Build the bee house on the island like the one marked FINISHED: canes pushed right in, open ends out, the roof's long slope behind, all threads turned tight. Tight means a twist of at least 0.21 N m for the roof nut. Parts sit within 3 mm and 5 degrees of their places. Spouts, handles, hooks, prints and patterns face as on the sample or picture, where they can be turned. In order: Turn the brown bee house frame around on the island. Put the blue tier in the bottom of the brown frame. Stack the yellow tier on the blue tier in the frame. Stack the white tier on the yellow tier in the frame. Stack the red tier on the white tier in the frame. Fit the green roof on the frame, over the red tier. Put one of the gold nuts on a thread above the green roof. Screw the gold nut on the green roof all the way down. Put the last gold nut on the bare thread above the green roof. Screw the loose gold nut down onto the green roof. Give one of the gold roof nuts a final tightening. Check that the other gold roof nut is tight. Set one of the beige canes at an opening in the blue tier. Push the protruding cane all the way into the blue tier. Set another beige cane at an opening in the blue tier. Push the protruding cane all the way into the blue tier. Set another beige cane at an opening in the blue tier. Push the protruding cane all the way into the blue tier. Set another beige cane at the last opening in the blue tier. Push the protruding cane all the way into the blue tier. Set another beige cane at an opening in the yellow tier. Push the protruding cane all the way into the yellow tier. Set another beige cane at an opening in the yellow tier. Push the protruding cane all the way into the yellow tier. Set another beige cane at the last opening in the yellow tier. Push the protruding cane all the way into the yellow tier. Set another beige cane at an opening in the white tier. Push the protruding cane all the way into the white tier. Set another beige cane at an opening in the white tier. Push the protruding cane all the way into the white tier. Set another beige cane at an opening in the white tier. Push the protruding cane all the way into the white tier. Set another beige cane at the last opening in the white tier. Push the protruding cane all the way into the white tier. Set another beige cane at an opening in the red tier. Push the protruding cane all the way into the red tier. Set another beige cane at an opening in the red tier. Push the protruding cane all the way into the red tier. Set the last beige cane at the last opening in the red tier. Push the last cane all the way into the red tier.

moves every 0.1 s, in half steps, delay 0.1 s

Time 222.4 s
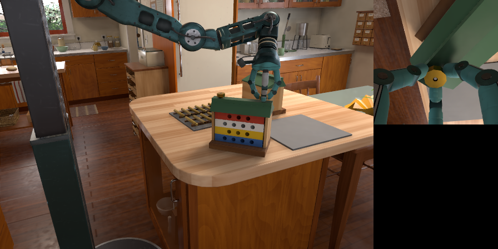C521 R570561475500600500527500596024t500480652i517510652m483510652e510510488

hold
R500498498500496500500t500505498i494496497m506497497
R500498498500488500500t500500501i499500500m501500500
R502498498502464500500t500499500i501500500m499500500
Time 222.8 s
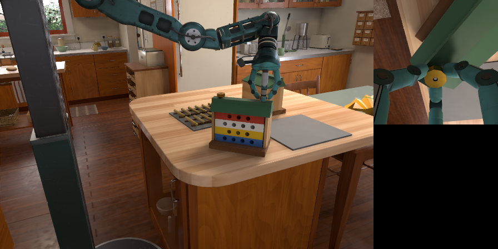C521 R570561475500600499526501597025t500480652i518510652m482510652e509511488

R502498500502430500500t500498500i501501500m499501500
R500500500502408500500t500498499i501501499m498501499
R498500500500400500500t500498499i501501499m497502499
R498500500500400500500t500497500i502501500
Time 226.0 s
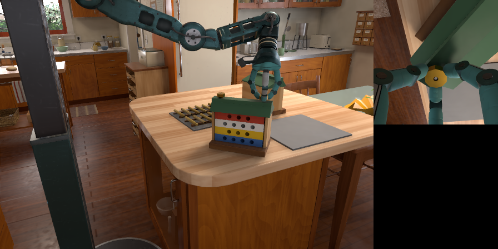C521 R570561474499600500521500598026t500479652i518510651m482511652e509512488

R500498500502416500500t500498500i501501500m499501500
R498500500500402500500m498501500
R498500500500400498500t500499499i500500499
R500502498500400498500
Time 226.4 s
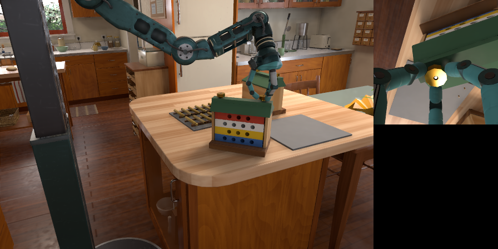C521 R570560475500600501455499589029t500477652i519511651m480511652e501525487

R500502498500400500500m499501500
R498500498500400500500t500499500i501500500
R500500500500406500500
R500500498500442500500t500499501i501500501
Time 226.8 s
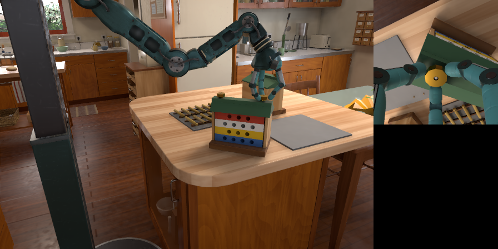C521 R570561474499600500407499536031t500476651i520512651m479512652e495532482

Rt500498501i502501501m499501500
R498500500500498500500t500498501
Rm499501501
Rt500501501i499499501m501499501
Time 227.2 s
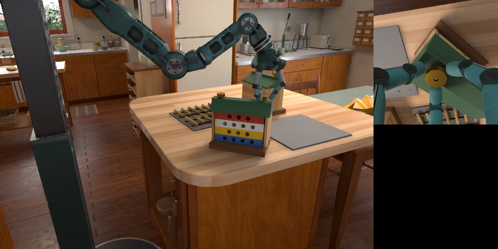C521 R570560474500600500404500528034t500475652i522512652m478512652e495532481

R500502500500504500500t500504501i497498501m503498501
R500502500500508500500m504497500
R500502500500510500500t500503499i497498499m504498499
R500500500500516500500t500509496i488493494m513493494
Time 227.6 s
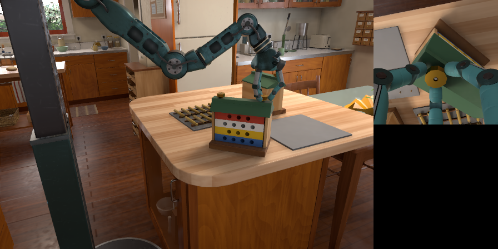C521 R570561474500600500405500532028t500478653i519511653m481511653e495532482

R500500500500546500500t500507497i491495496m510494495
R500500500500580500500
R500500500500598500500t500508496i490494495m511493494
R500498500500600500500t500509496i489493494m512493494
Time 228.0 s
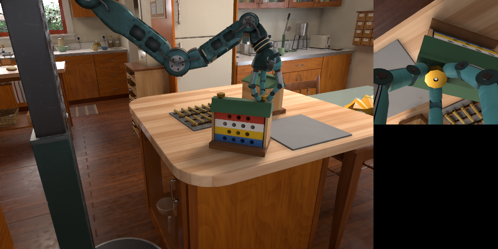C521 R570561474500600501433499574024t500479652i517510652m482510652e498529485

R500498500498600500500t500510496i487492494m514492493
R500498500498600500500t500512495i484491492m517490491
R500498500500600500500t500513494i483490490m518489490
R500498500500592500500
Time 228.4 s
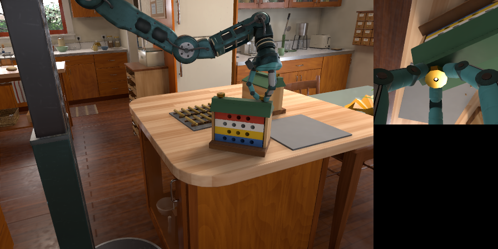C521 R570561474500600500502500600023t500480652i517510652m483510652e506517488

R500498500500558500500i484490491m517490491
Rt500510496i487492493m513492493
R500498500500504500500t500507497i490494495m510494495
R500498500
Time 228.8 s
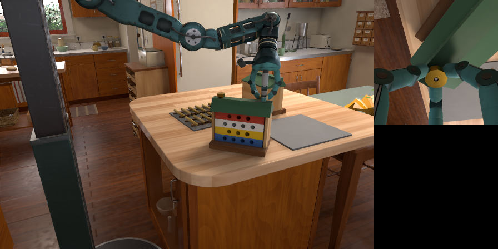C521 R570561474500600500528500596024t500480652i517510652m483510652e510510488

hold
hold
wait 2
R502496500
hold
